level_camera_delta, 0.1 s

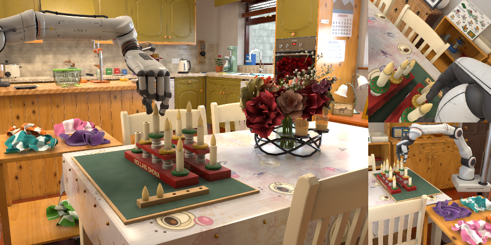R -93 153 1100, 2 100 -3, 69 -3 -72, 23, tips 21 36 177, 22 97 178, 9 62 106, -14 57 93, -31 56 83. Camera 1136, 0 18 98, 100 1 0

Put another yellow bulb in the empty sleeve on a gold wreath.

R500499500500500500501t500499500i500501500m500500500r500500500l501500500
